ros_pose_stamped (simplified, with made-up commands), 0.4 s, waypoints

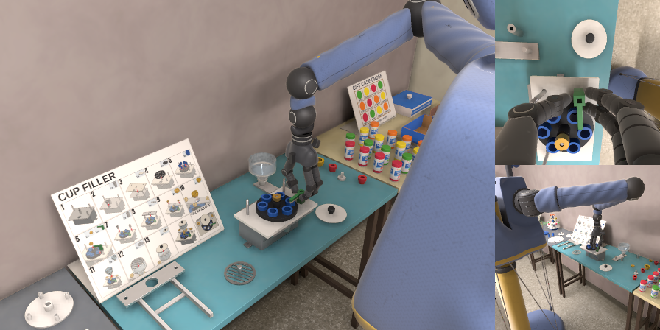R 612 -232 152, -2 -1 -100, -100 3 2, 22, tips 0 -23 176, 15 22 178, -15 22 178. Base. Camera -128 696 961, 62 -59 -52, -69 -72 -1
pose: {position: {x: 0.6123, y: -0.2322, z: 0.1522}, orientation: {x: 0.695, y: -0.718, z: -0.001, w: 0.012}}
gripper: {position: 0.0219}
thumb: {thumb_x: 0.0000, thumb_y: -0.0227, thumb_z: 0.1761}
index: {index_x: 0.0152, index_y: 0.0217, index_z: 0.1780}
middle: {middle_x: -0.0152, middle_y: 0.0215, middle_z: 0.1779}
base: {forward: 0.0000, left: 0.0000, turn_left: 0.000}

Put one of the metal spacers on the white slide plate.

pose: {position: {x: 0.6169, y: -0.2357, z: 0.1707}, orientation: {x: 0.692, y: -0.721, z: -0.002, w: 0.012}}
gripper: {position: 0.0269}
thumb: {thumb_x: 0.0000, thumb_y: -0.0257, thumb_z: 0.1761}
index: {index_x: 0.0152, index_y: 0.0237, index_z: 0.1780}
middle: {middle_x: -0.0152, middle_y: 0.0236, middle_z: 0.1779}
